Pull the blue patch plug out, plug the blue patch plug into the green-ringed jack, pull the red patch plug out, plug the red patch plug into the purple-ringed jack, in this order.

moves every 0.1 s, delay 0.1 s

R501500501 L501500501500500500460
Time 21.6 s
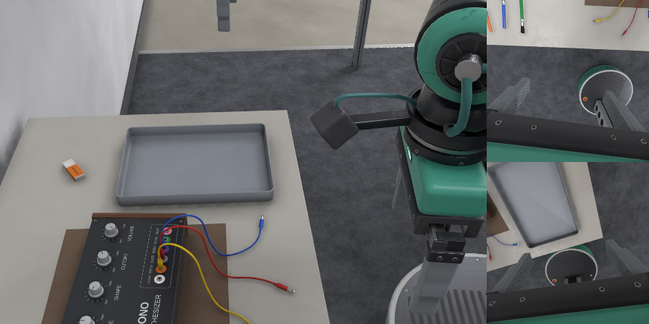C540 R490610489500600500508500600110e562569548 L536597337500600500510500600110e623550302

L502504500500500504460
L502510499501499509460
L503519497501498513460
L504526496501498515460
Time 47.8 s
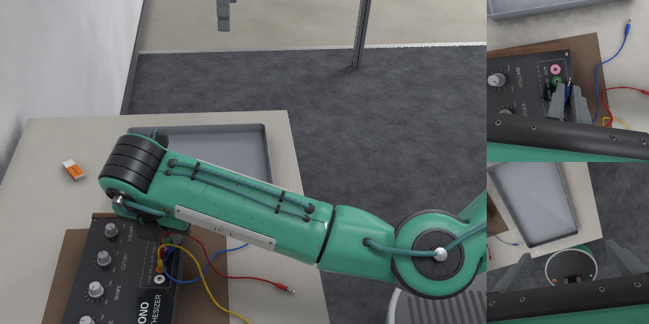C540 R490610489500600500508500600110e562569548 L468664402511594533595500469010e553627361

L502508499499501500500
L502507500e498496503
L502505501
L503503500500498501500
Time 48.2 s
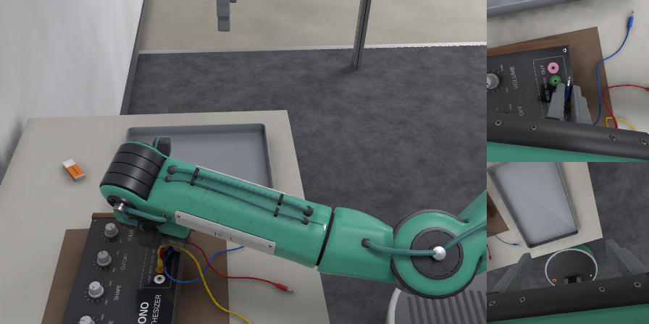C540 R490610489500600500508500600110e562569548 L469668401512594532594500467010e553627361

L504502499500496500500
L505500498500494500500
L505500499500493500500
L504501500
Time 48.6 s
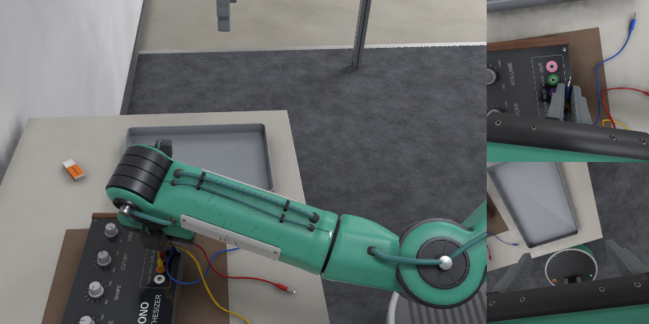C540 R490610489500600500508500600110e562569549 L470668401509594533596500473010e554629359

L502502500
hold
L501501501
hold
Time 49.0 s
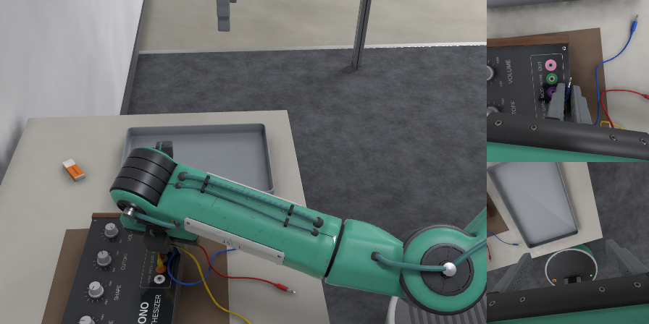C540 R490610489500600500508500600110e562569548 L470669401509594533597500475010e555630357

hold
hold
hold
hold
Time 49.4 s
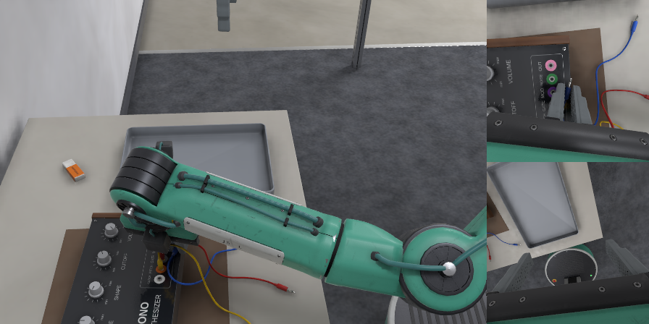C540 R490610489500600500508500600110e562569548 L470669401509594533597500475010e555630358

hold
L501501500500500500495
L501501500500500500495
hold
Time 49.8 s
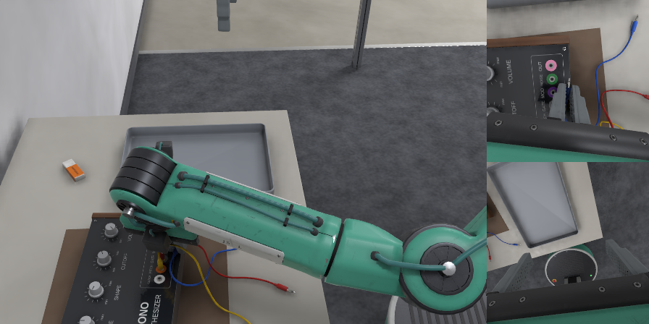C540 R490610489500600500508500600110e562569548 L470669401509594533597500475007e555630358

hold
hold
hold
hold
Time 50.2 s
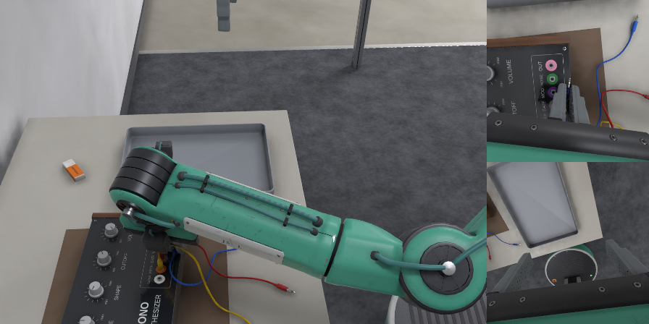C540 R490610489500600500508500600110e562569548 L470669401509594533597500475006e555630358

hold
hold
hold
hold
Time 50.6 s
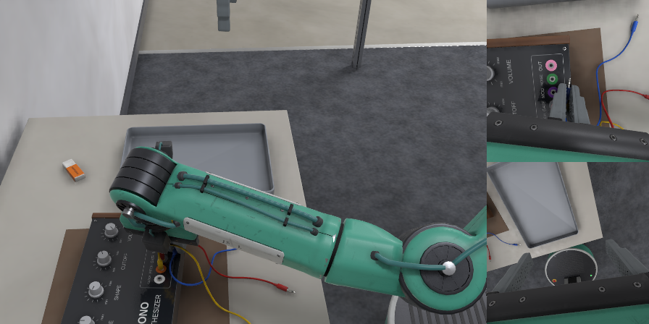C540 R490610489500600500508500600110e562569548 L470669401509594533597500475006e555630358

hold
hold
hold
hold
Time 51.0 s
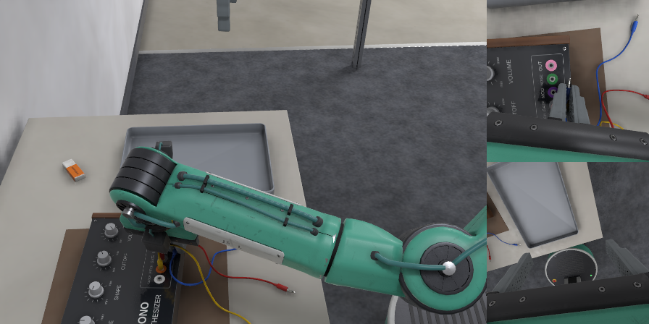C540 R490610489500600500508500600110e562569548 L470669401509594533597500475006e555630358

hold
hold
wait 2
L501499502
L500496503
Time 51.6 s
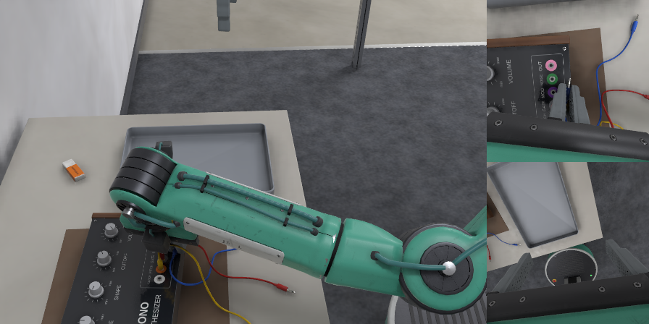C540 R490610489500600500508500600110e562569548 L470669401509594533597500475007e555630358

L499494505
L499494507
L500496506
hold
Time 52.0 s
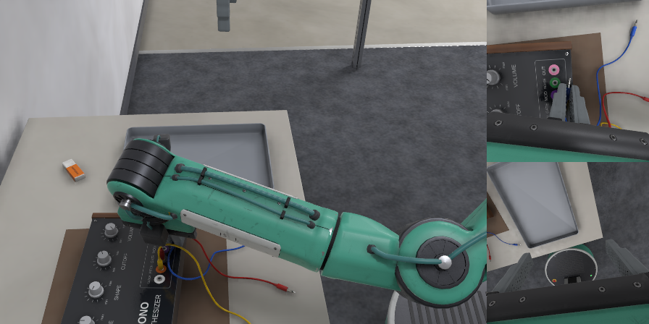C540 R490610489500600500508500600110e562569548 L469667403509594533597500475007e554629359

hold
hold
hold
L501500502496500502500
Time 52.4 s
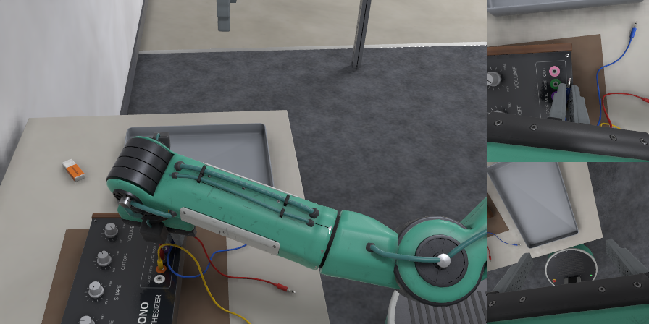C540 R490610489500600500508500600110e562569548 L469666403509594533597500475007e554628359

L500499503491500503500
L500498505487501504500
L500497506484501504500
L500497505482501505500
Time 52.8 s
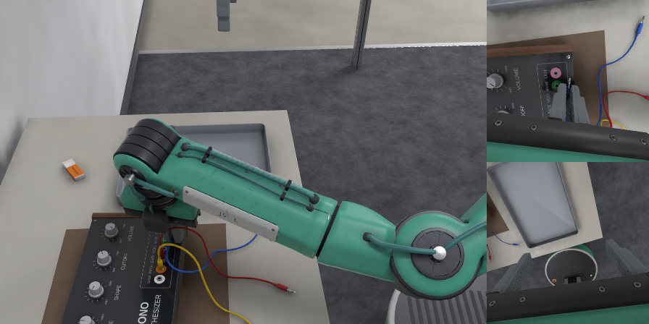C540 R490610489500600500508500600110e562569549 L469666404505598519597500475007e553627360

L499497505482501505500
L499498504482502505500
L499497504483502505500
L500498502483502505500
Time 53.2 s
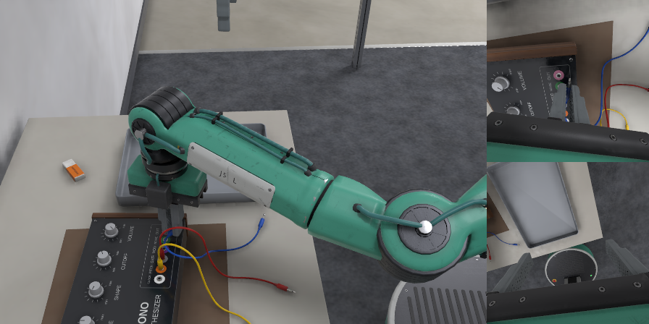C540 R490610489500600500508500600110e562569548 L468665406498600492596500473007e550624365

L499498502483502506500
L499498502482502506500
L499498502482502506500
L499498501483502506500
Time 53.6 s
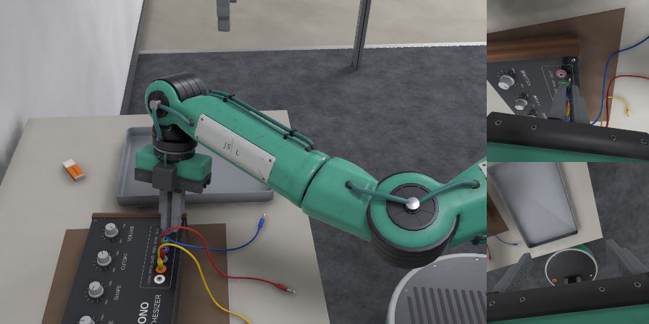C540 R490610489500600500508500600110e562569548 L467664407490594467595500470007e549622370

L499498500483502506500
L499498501483503506500
L499499501483503506500
L499499500483503506500
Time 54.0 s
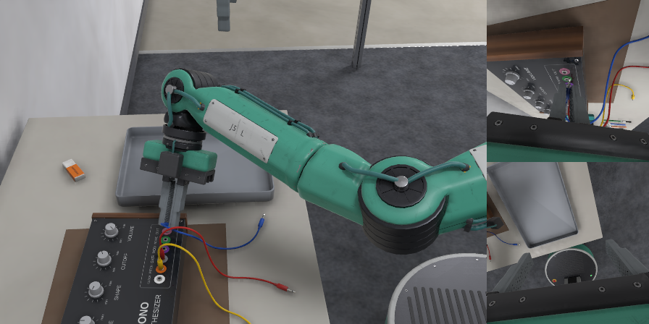C540 R490610489500600500508500600110e562569548 L466663407481582446594500467007e547621375

L499499500483503506500
L499499499483503507500
L500499499483503507500
L500500498483503507500e498498513
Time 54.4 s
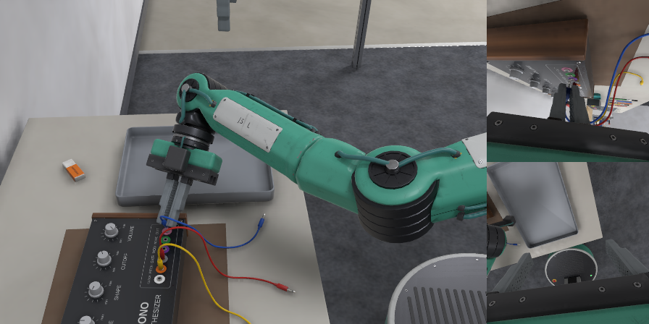C540 R490610489500600500508500600110e562569548 L465663407471563428593500463007e546620380

L500500497484503507500
L500500497486503507500
L501500498488503506500
L501501498491502504500
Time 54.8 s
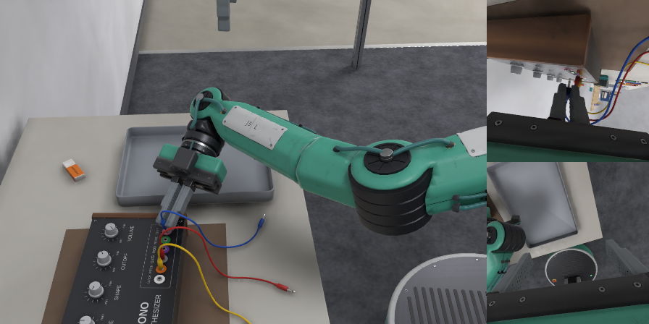C540 R490610489500600500508500600110e562569548 L465663406463543418591500459007e546621383

L501501498494501503500
hold
L501500499499500501500
hold
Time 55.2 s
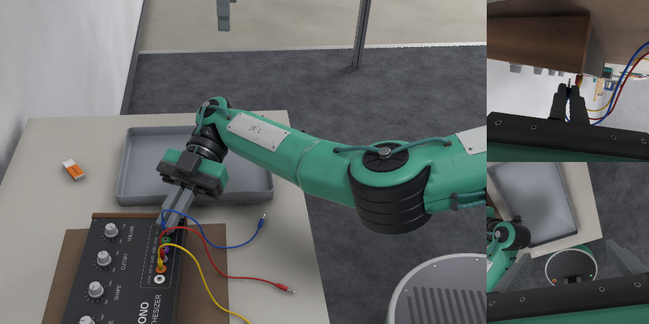C540 R490610489500600500508500600110e562569548 L465663405460535415591500458007e546621384

hold
L501502499
L501503498
L501504498
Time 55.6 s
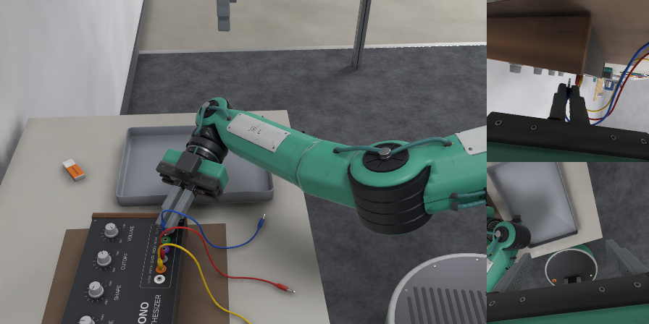C540 R490610489500600500508500600110e562569548 L465663405460535415591500458007e546622384

L501503499
L501503500
L501503500
L502504500
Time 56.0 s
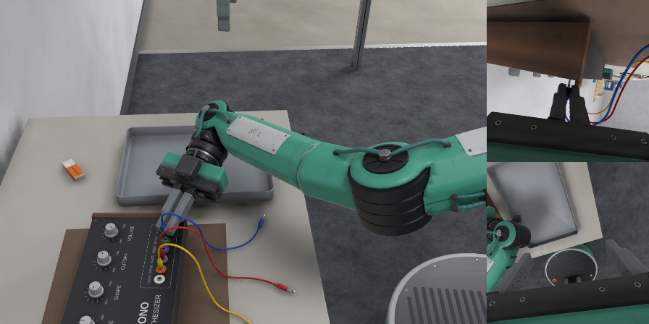C540 R490610489500600500508500600110e562569548 L464665405460535415591500458007e547622384

L502503500
L501503500
hold
hold
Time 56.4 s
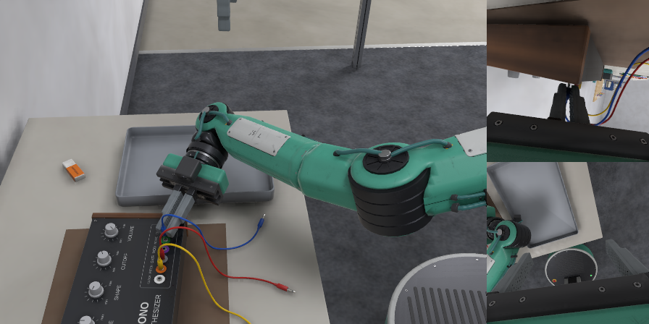C540 R490610489500600500508500600110e562569548 L464665405460534415591500458007e547623384

hold
L502502501
L502503501
L502504501
L502505501
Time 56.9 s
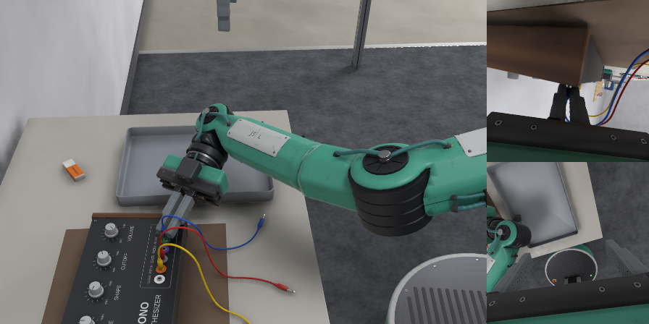C540 R490610489500600500508500600110e562569548 L465666405460534415591501458007e547623385

L502506501
L501507501
L501506501
L501506501
